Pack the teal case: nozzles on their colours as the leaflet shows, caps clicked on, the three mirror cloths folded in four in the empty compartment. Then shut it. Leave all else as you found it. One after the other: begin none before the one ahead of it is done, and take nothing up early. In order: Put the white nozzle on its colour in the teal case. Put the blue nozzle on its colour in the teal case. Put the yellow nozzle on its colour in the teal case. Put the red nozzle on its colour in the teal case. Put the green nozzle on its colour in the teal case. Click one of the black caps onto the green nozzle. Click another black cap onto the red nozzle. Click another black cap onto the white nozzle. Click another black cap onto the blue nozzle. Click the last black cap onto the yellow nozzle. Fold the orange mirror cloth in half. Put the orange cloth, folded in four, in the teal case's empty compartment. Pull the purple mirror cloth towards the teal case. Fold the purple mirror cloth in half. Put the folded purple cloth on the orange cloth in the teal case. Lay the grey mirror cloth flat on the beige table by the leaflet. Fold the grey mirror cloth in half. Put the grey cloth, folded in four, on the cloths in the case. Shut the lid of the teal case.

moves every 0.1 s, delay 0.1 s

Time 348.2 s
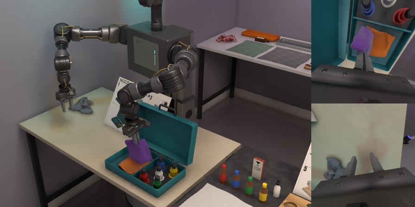C528 R363779759500600500433500426041e358678811 L468776662512599513434517427004e511678638

L492510491502500498500
L492510490502500498500
L493510491502500498500
L493511491502500499500
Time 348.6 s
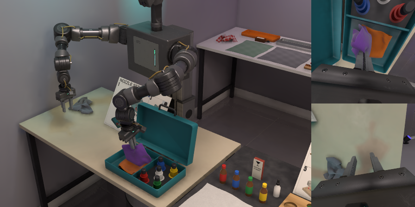C528 R363779759500600500433500426041e358678811 L464780658515598516434521428004e506681639

L493511492502500499500
L493511492502500498500
L493512492502500498500
L493512492502500498500
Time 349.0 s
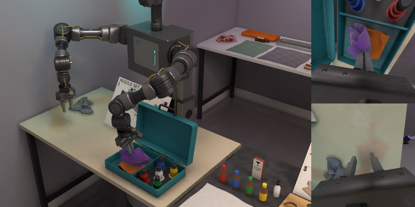C528 R363779759499600500433500426041e358678811 L461785654517597519435526428004e501685641

L494512492
L494512492502500499500
L494512493502499498500
L494512493502499498500
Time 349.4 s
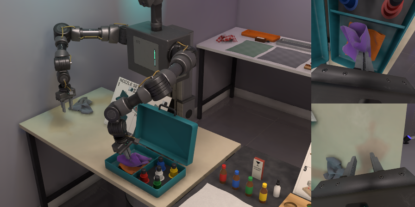C528 R363779759500600500433500426041e358678811 L458791651520595523436530429004e494690645

L493513493
L494513493501501499500
L495511494
L496510495
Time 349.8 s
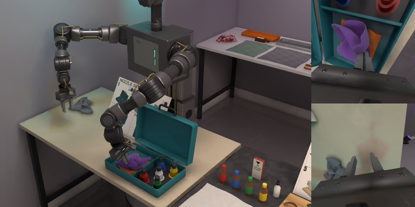C528 R363779759500600500433500426041e358678811 L455795648522594524437533430004e489694647

L497508496500499500500
L497505497
L499503498500500500500
L500501500
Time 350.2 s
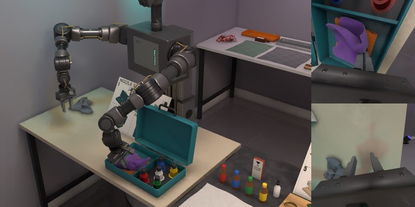C528 R363779759500600500433500426041e358678811 L454799646522594525437533430004e486697650

hold
hold
hold
L499500499498500501518
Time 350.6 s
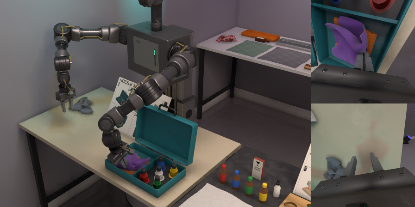C528 R363779759500600500433500426041e358678811 L454799646522594525437533430004e485698650

L499501498496500503500
L499501498495500505500
L499500498495500505500
L499500498494500505500
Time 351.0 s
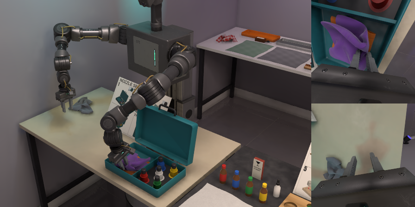C528 R363779759500600500433500426041e358678811 L453800645518596520435526428022e489697648

L498500498494500505500e509493493
L498500498495500504500
L498500498495500504500
hold
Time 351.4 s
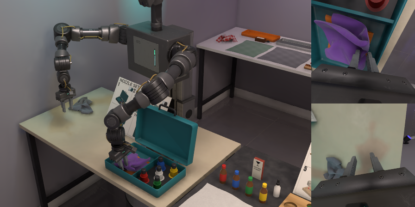C528 R363779759500600500433500426041e358678811 L452800645511599512434516427022e493694645

hold
hold
hold
L497499498498500502500
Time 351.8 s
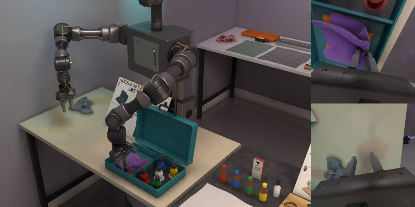C528 R363779759500600500433500426041e358678811 L452800644510599510434514426022e495694644

L495496495495500504500
L497486496495500505500
L500474499496500504500
L502466505497501503500
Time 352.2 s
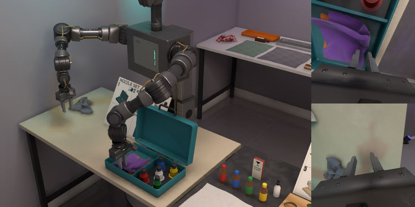C528 R363779759500600500433500426041e358678811 L451794643503600504433505426022e499689642

L504464510498502502500
L506464515498504501500
L506466517499504501500
L506470515499503501500e510477499
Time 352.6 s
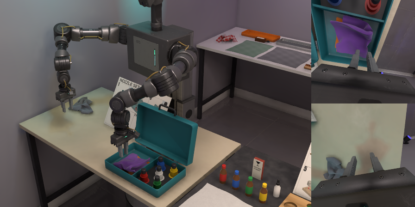C528 R363779759500600500433500426041e358678811 L453780648501600501430501429022e504682640

L506475513499503500500
L504481510500503500500
L503486508
L502492504
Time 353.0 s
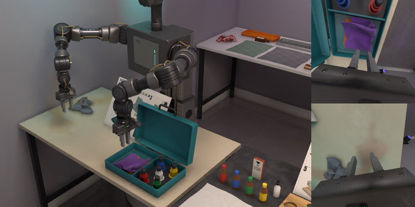C528 R363779759500600500433500426041e358678811 L455770653499600500427499432022e508673640

hold
hold
hold
L501505500500500500540
L503510500500499500540
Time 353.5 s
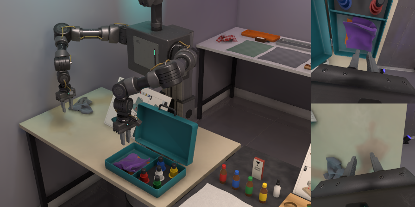C528 R363779759500600500433500426041e358678811 L455769653500600500427500432022e508672640

L505515499500498500540
L506518498500497500535
L507521498500497500500
L507522498500496500500
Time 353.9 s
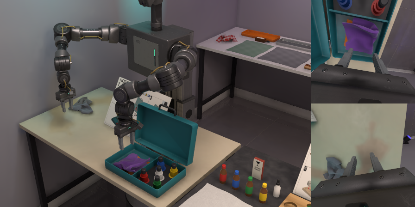C528 R363779759500600500433500426041e358678811 L457775653500600500429500430066e509676639

L508522498500496500500
L508523498499497500500
L508523497e502513499
L507522495e502512499
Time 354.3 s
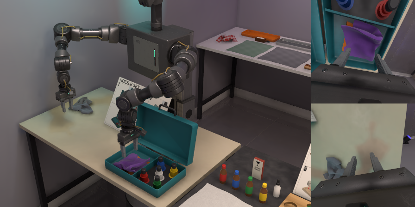C528 R363779759500600500433500426041e358678811 L460785652500600500433500426073e510683638

L508519493e505512498
L511518491e507510498
L514516489
L515513488
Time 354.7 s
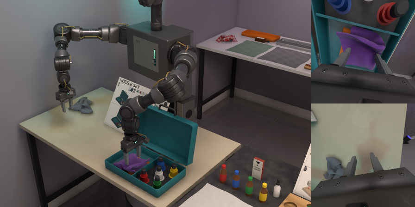C528 R363779759500600500433500426041e358678811 L464794649500600499433500426073e512688638

L513512490e514510498
L510511492e514516498
L506510495e509513499
L503509498e503508500
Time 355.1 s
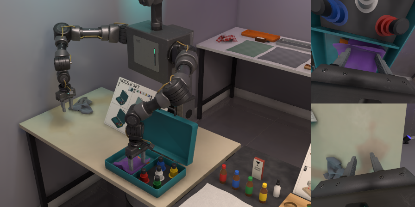C528 R363779759499600500433499426041e358678811 L469799644500600499433500426073e517693637

hold
L500502500
hold
hold
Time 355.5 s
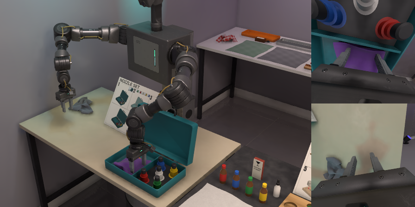C528 R363779759500600500433500426041e358678811 L470801644500600499433499426073e518695637

L500492500
L500483500
L499474501
L498468504
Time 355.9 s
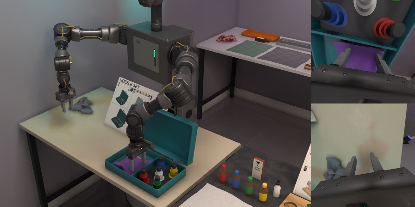C528 R363779759500600500433500426041e358678811 L470797644500600499433499426073e519693636

L493465506
L489466508
L488467510e492479502
L488469510e492478502
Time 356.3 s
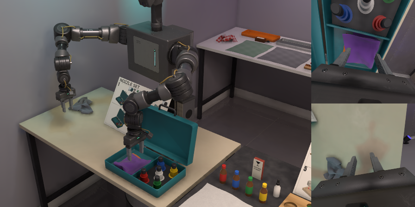C528 R363779759500600500433500426041e358678811 L467782646500600499433499426073e519685636

L491476508e494482502
L495485505
L498493502
hold
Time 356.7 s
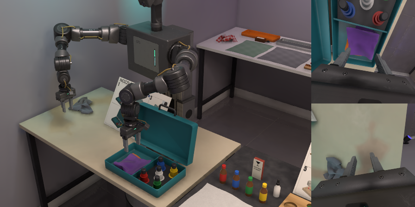C528 R363779759500600500433500426041e358678811 L463773649500600499433499426073e517678637

hold
hold
B499500499
B494500492
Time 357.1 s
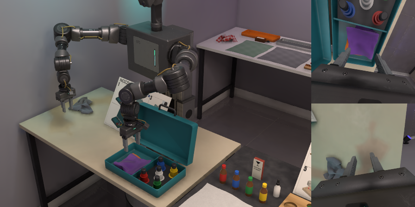C528 R363779759500600500433500426041e358678811 L463773649500600499433500426073e516677637

B485500478
R501499503 B475501463
L501497504 B465502450
R501498505 L500497505 B459502442
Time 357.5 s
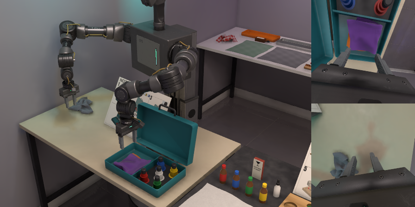C528 R367779776500600501427500432041e364678825 L457773658500600500427500432073e511677641

B453502435
R501499500 B452503432
B454503432
B457502439
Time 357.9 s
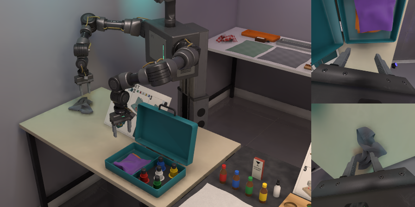C528 R384779817500600500415500448041e390678864 L448773683500600499414499448073e497677654

B463502448
B471501458
L500501498 B481501473
R498501497 B491500488
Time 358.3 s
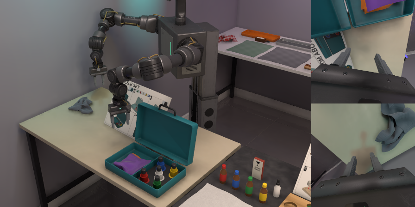C528 R402779844499600500408499461041e417678892 L446772702500600499408499461073e488677667

R498501496 L499502497
hold
hold
hold
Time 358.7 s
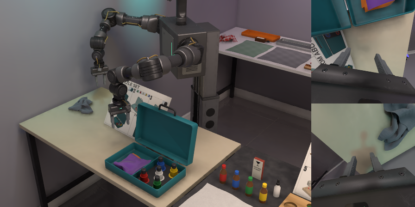C528 R402779844500600500408500462041e420678894 L445773702500600500407500462073e488677669

hold
hold
hold
hold
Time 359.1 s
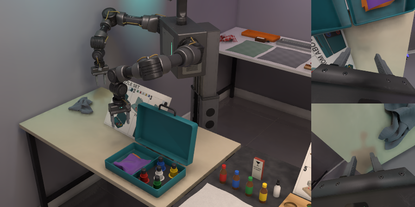C528 R403779845500600500407500462041e420678894 L445773703500600499407499463073e488677669

hold
hold
R499500500500503500490
R496501499500507500500
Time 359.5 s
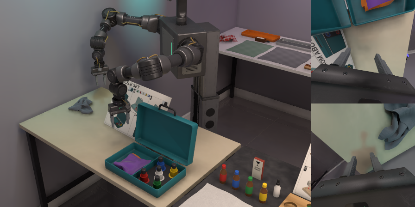C528 R403779845500600500407500463041e420678894 L445773703500600499407499463073e488677669

R494502499500510500500
R493502499500511500500
R491502499500513500500
R491502499500515500500
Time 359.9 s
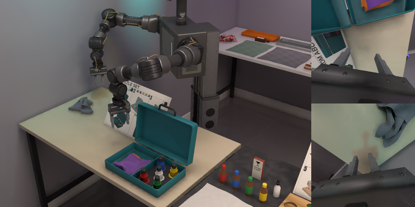C528 R400780845500600500403500477031e420679894 L445773703500600499407500463073e488677669

R491502499500515500500
R491502499500515500500
R491502499500515500500
R491502499500515501500
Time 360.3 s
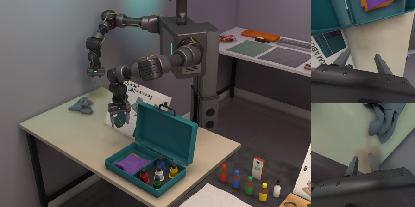C528 R396781844500600500400500500031e419681892 L445773703500600499407499463073e488677669

R490502499500515501500
R490502499500515500500
R491502498500514500500
R491502498500514500500
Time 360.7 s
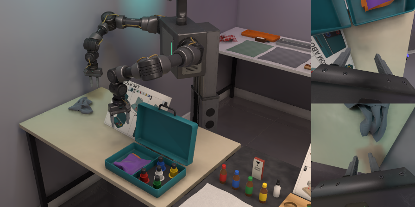C528 R392782844500600500402500522031e419683891 L445773703500600499407499463073e488677669

R491502499500515500500
R491502499500515500500
R491502499500515501500
R491502499500515501500
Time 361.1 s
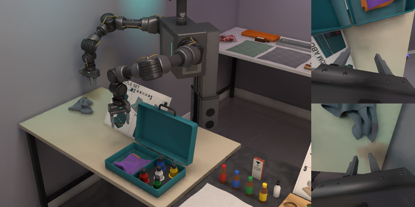C528 R388783843500600500410500543031e418685888 L445773703500600499407499463073e488677669

R491502499500515500500
R491502499500514500500
R491503499500514500500
R491503499500515500500
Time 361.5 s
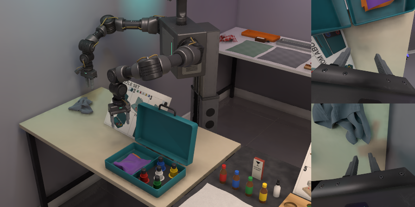C528 R384784843500600500421500562031e418688886 L445773703500600499407499463073e488677669

R492502499500515500500
R494501499500515501500
R496501499500515501500
R496502499500515500500
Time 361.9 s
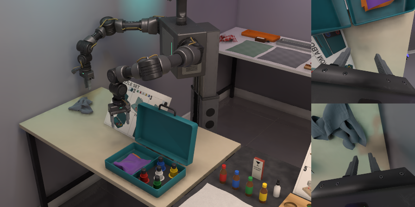C528 R381785843500600500437500578031e418690884 L445773703500600499407500463073e488677669

R491508499500514500500
R487514498500514500500
R489517498500513500500
R493516498500511500500
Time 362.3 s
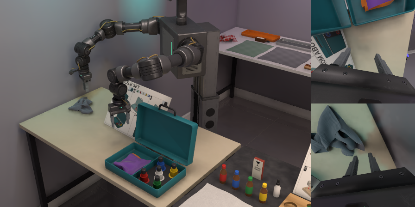C528 R377789842500600500455500590031e417694881 L445773703500600499407499463073e488677669

R496511500500508501500
R498507500500506501500
R499504500
R500502500500501500500
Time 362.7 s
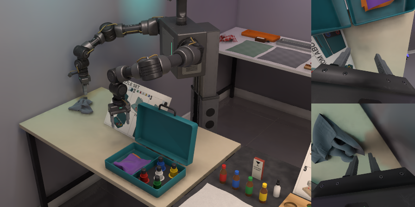C528 R375794842500600500466500594031e417698877 L445773703500600499407499463073e488677669

hold
hold
R500503500
R500508500
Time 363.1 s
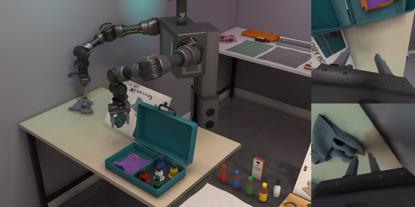C528 R375794842500600500466500594031e417698877 L445773703500600499407500463073e488677669

R501513500
R500516500
R500518500
R500518500
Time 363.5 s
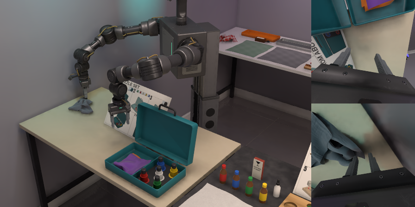C528 R375800842500600500466500594031e418702876 L445773703500600499407500463073e488677669

R500513500
R500508500
R500503500
hold
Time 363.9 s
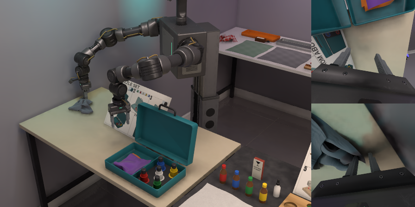C528 R375805842500600500466500594031e418706874 L445773703500600499407500463073e488677669

hold
R500500500500500500492
hold
hold
hold
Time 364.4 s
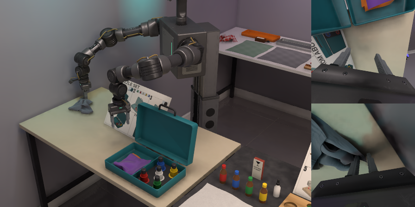C528 R375805842500600500466500594023e418706873 L445773703500600499407500463073e488677669

R500499500500500500492
hold
hold
hold
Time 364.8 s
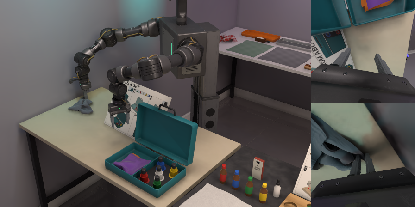C528 R375805842500600500466500594015e418706873 L445773703500600499407500463073e488677669

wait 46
R500500500500500500493
R500500500500500500493
R501500500500500500493
R501500500500500500495
R500500500
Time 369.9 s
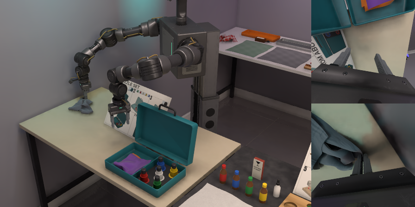C528 R375805842500600500466500594003e418706873 L445773703500600499407500463073e488677669

hold
hold
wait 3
R500492499500499500500
R501483498500497500500
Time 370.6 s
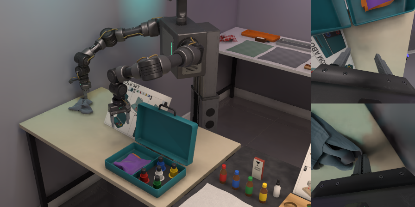C528 R375805842500600500466500594002e418706873 L445773703500600499407500463073e488677669

R501474496500495500500
R502469495500495500500
R503464494500495500500e497472505
R504463493499494500500
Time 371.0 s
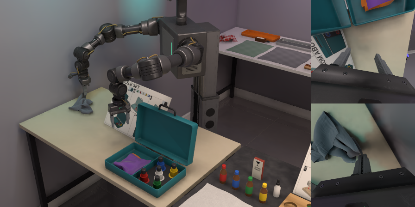C528 R376791840499600500459500591002e417696877 L445773703500600499407500463073e488677669

R504463493500493499500
R504465493500492499500
R504470493500489500500
R504474493500486500500e500477500
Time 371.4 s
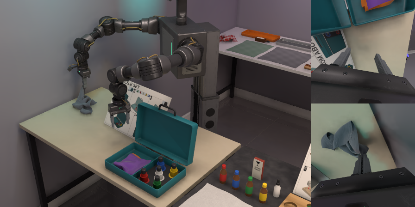C528 R377777837500600500450500587002e417687878 L445773703500600499407500463073e488677669

R505474493500484500500e501474496
R506472492500484500500e502474496
R506471492500484499500e503476496
R506469491500484499500
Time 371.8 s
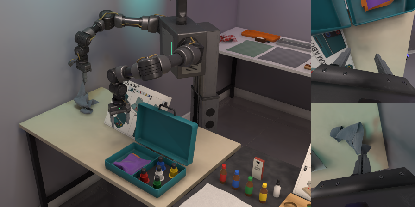C528 R379766834499600500432500573002e417677877 L445773703500600499407500463073e488677669

R507468491500484500500
R508469491500484500500e505474496
R509469492500484500500e507469495
R510469492500483500500
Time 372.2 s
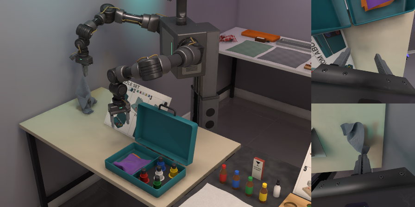C528 R382753830500600499416500555002e419667876 L445773703500600499407500463073e488677669

R511470493500484500500
R512471494500484499500
R512473495500484499500
R513474495500484500500
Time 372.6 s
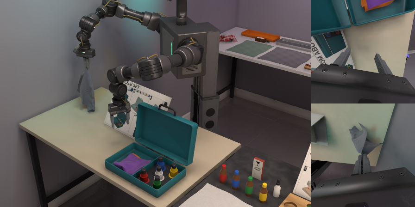C528 R387740827500600499406500533002e422656875 L445773703500600499407500463073e488677669

R514474496500484500500e510477500
R515474497500484500500e513471498
R515475497500484500500
R516475497500484499500
